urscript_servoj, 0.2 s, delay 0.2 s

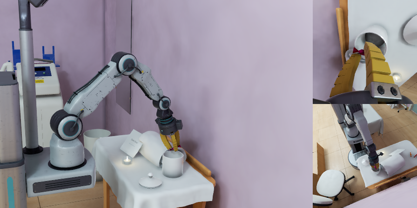R joints -9 42 101 19 75, 572 82 906, 32 5 -95, -86 -40 -31, 21. Torso joints 499. Camera -176 -1486 1584, 37 89 -26, 93 -38 3
servoj([-0.1566, 0.7288, 1.7554, 0.3275, 1.3073])
rq_move(202)
set_torso([0.499])

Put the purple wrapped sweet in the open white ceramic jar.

servoj([-0.1714, 0.7295, 1.7494, 0.3679, 1.2897])
rq_move(212)
